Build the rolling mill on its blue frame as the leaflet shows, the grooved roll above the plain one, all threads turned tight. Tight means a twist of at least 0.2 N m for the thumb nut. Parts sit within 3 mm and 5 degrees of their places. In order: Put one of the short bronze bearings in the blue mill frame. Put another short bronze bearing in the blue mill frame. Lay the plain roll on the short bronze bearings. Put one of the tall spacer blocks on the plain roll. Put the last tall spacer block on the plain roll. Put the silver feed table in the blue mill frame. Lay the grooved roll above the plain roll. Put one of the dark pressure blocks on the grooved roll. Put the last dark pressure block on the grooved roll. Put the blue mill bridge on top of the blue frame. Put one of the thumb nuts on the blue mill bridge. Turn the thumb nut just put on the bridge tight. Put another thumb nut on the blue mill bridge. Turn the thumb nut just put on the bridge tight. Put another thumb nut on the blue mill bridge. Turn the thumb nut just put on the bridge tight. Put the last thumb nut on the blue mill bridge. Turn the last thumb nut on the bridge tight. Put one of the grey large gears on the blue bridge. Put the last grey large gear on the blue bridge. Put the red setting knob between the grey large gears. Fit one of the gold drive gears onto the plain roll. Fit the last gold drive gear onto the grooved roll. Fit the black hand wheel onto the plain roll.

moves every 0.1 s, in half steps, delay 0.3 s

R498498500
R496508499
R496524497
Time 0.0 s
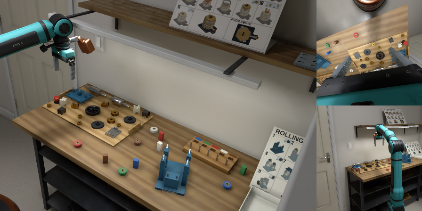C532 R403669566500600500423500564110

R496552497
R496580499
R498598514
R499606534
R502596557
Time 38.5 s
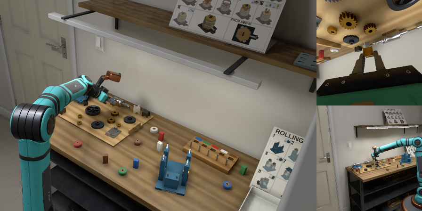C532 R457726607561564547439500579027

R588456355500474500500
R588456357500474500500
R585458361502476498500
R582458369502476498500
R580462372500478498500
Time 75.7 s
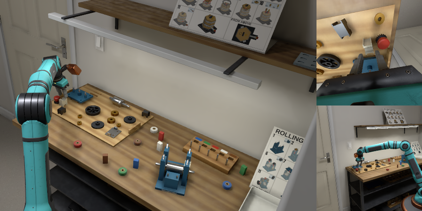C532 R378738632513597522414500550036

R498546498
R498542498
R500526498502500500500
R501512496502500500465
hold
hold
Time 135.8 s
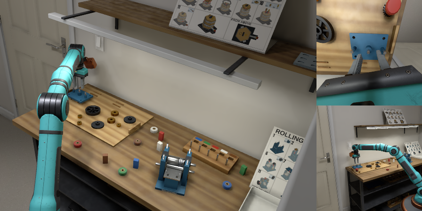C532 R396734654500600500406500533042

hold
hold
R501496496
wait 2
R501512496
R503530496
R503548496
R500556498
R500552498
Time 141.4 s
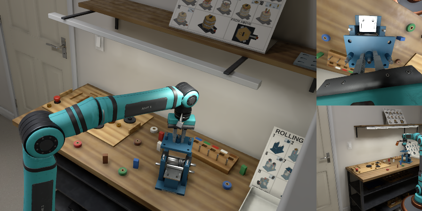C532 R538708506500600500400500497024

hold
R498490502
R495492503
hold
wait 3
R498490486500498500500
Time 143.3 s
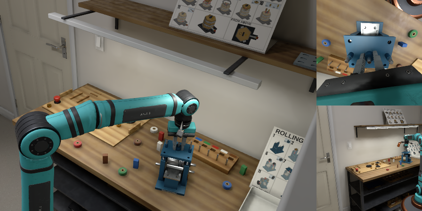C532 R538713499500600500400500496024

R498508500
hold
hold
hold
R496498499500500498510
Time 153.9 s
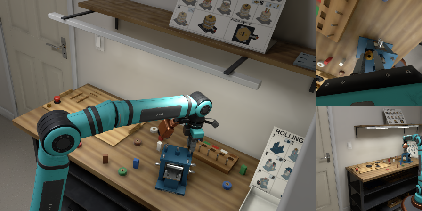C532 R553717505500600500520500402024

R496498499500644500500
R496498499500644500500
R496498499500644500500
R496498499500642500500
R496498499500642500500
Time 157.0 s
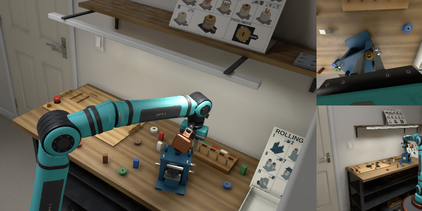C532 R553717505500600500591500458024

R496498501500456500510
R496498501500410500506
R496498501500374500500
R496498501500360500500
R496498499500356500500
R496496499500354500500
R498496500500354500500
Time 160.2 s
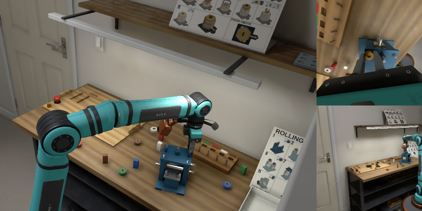C532 R553717505500600500506500400025

R498498500500642500500
R498498500500642500500
R496498499500644500500
R496498499500644500500
R496498499500644500500
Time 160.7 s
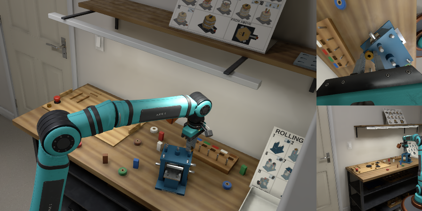C532 R553717505500600500426500433024

R496498499500642500500
R496498499500642500500
R496498499500644500500
R494498499500644500500
R494498499500644500500
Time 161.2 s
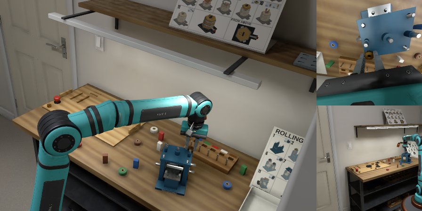C532 R553717505500600500404500528024

R494498499500644500500
R494498499500644500500
R494498499500644500500
R494498501500642500500
R494498501500642500500
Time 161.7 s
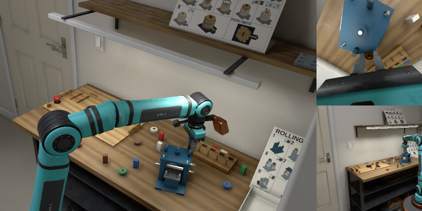C532 R553717505500600500474500596024

R494498501500642500500
R494498501500644502500
R494498501500644502500
R494498501502644502500
R495498503502618500500
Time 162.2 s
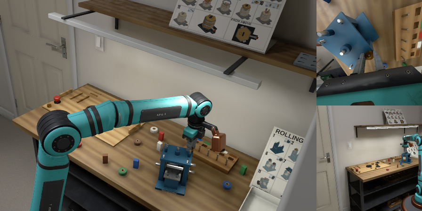C532 R553717505500600500568500573024

R495498503502576500500
hold
hold
hold
hold
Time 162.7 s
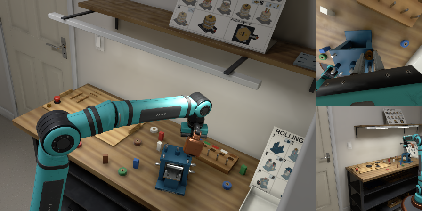C532 R553717505500600500600500492024

R498498500500500500500
hold
hold
hold
R498498500500500500500
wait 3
R498498500500492500510
R496498501500460500506
R496498501500422502500
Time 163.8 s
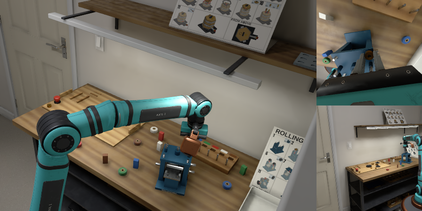C532 R553717505500600500599500486024

R496496501500390500500
R496496501500372500500
R496496501500362500500
R496496501500358500500
R498498500500356500500
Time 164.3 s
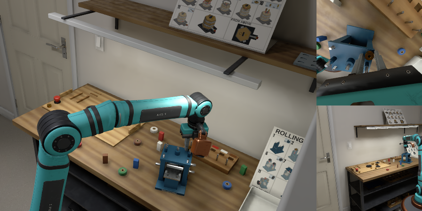C532 R553717505500600500596500529030

R498498500500356500500
R498498500502356500500
R496496499502356500500
R496496499502356498500
R496496499502356498500
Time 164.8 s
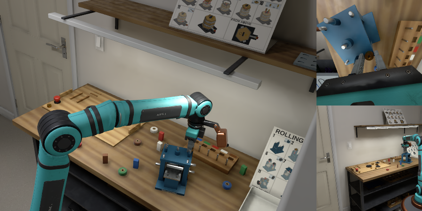C532 R553717505499600499526501597030

R498498500500356498500
R498498500500356500500
R498498500500356500500
R498496500500354500500
R498496500500354500500
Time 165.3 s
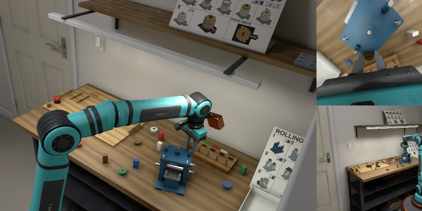C532 R553717505500600500431500572030

R498498500500356500500
R498498500500356500500
R496498499500356502500
R496496499500356502500
R498498500500356502500
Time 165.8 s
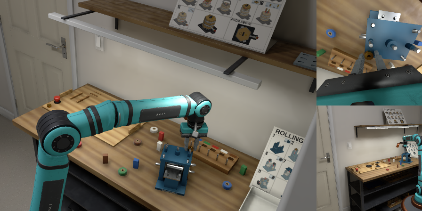C532 R553717505501600500403501478030

R498498500500356500500
R498498500500380500500
R496496499500424500500
R498496500500488500486
R498498500500556500500
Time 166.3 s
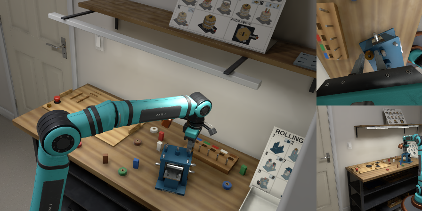C532 R553717505500600500468500405030

R498498500500606500500
R498498500500634500500
R498498500500642500500
R498498500500644500490
R498498500500644500500
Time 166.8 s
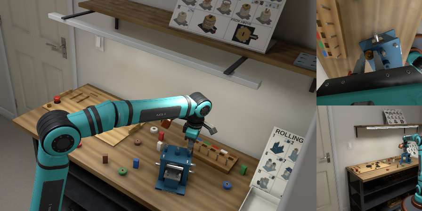C532 R553717505500600500455500411024

R496498499500644500500
R496498499500644500500
R496498499500642500500
R496498497500642500500
R496498497500642500500
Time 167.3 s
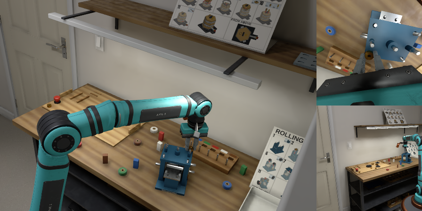C532 R553717505500600500400500492024

R494498499500644500500
R494498499500644500500
R494498499500644500500
R494498499500644500500
R494498499500644500500
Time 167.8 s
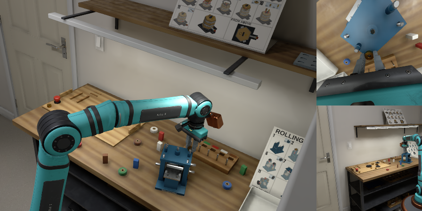C532 R553717505500600500441500581024

R494498499500644502500
R494498501500642502500
R494498501500642502500
R494498501500642500500
R494498501500644500500
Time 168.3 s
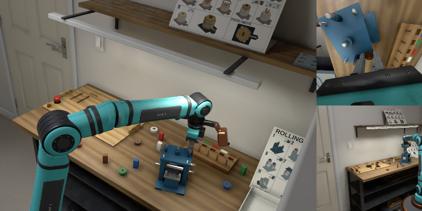C532 R553717505500600500538500592024

R496498501500644500500
R496498501502644500500
R496498501502644500500
R496498501502644500500
R496498501502632500500
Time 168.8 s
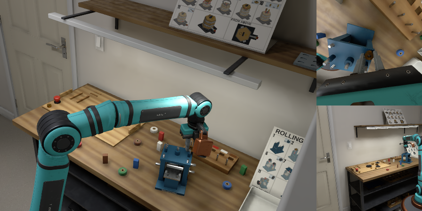C532 R553717505500600500599500516024

R496498501502594500500
hold
hold
hold
hold
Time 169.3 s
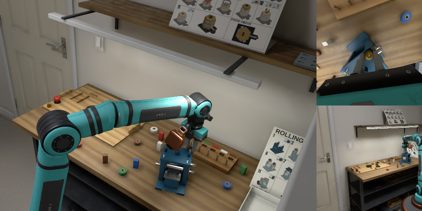C532 R553717505500600500575500434024

R498498502500492500510
R498498502500454500506
R498498502500408500500
R498498502500372500500
R498498502500356500500
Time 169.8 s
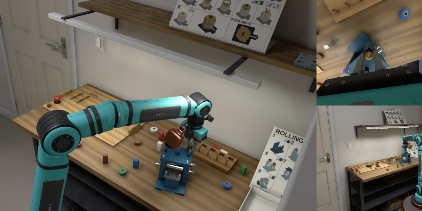C532 R553717505500600500574500432024

R496498501500352500500
R496496499500352500500
R496496499500354500500
R498496500500354500500
R498498500500354500500
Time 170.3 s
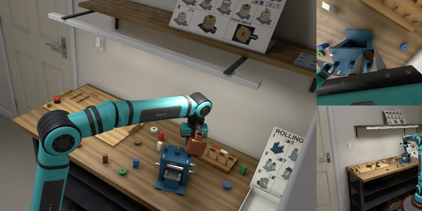C532 R553718505500600500599500515030

R496498499500354500500
R496498499500352498500
R496496499502352498500
R498496500502354498500
R498496500500354500500
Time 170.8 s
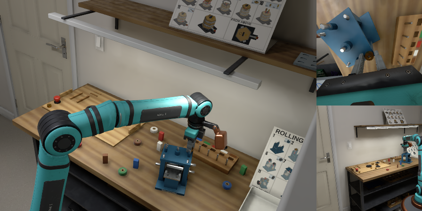C532 R553718505499600499537501593030

R498498500500354500500
R498498500500352500500
R498498500502354500500
R498496500502354500500
R496496499500354500500
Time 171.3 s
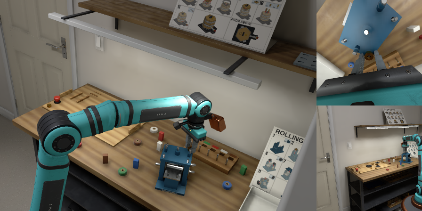C532 R553718505500600499438500578030

R496498499500352500500
R496498499500352500500
R498498500500354500500
R498498500500354500500
R498498500500354500500
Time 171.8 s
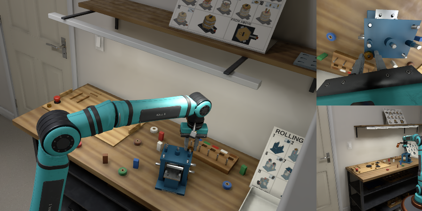C532 R553718505500600500401500485030

R498498500500356502500
R498496500500390502500
R498496500500438500486
R498496500500512500500
R496498499498574500500
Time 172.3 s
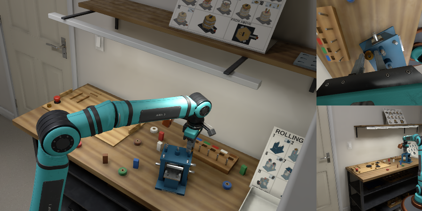C532 R553718505500600500462500408030

R496498499500618500500
R496498499500636500500
R496498499500642500500
R496498499500644500500
R496498499500644500500
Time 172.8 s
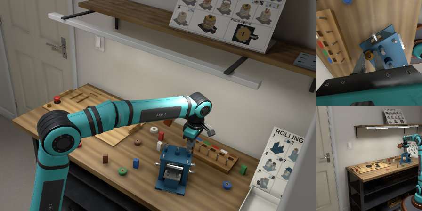C532 R553718505500600500439500421025

R496498499500644500500
R496498499500644500500
R496498499500644500500
R496498499500644500500
R496498499500642500500
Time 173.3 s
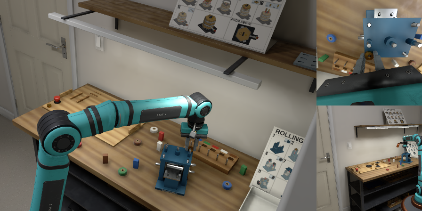C532 R553718505500600500401500510025

R496498499500642500500
R496498499500644500500
R494498499500644500500
R494498499500644500500
R494498499500644500500
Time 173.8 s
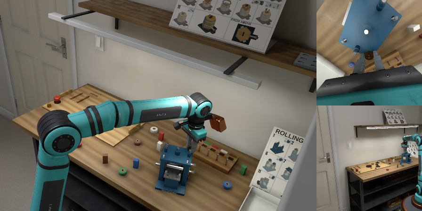C532 R553718505500600500456500590025

R494498501500644502500
R496498501500644502500
R496498501500644502500
R496498501500644502500
R496498501500642502500
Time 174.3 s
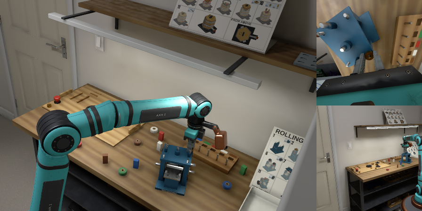C532 R553718505500600500554499584025

R496498501500642502500
R496498501500642502500
R496498501500616502500
R496498501502572500500
hold
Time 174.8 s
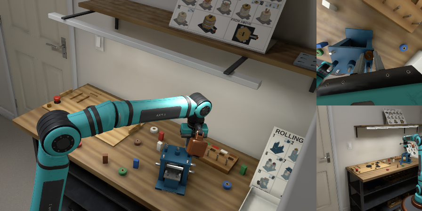C532 R553718505500600500600500498025

R496498501502510500500
hold
hold
R496498501500454500510
R496498501500410500506
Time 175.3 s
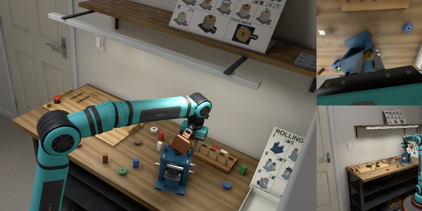C532 R553718505500600500590500457025

R496498501500372500500
R498496500500362500500
R498496500500358500500
R498496500500358500500
R496498499500358500500
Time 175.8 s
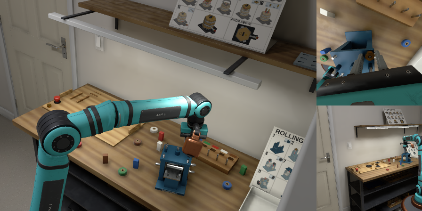C532 R553718505500600500600500504035

R496498499500358498500
R496498499500358498500
R496496499500358498500
R498496500500358500500
R498496500500358500500
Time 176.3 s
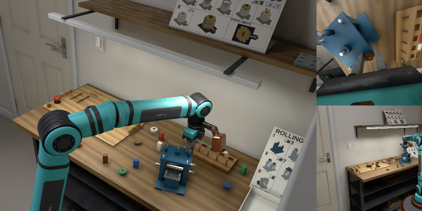C532 R553718505499600500550500587031

R498498500500358500500
R498498500502358500500
R496498499502358500500
R498496500502358500500
R498496500500358500500
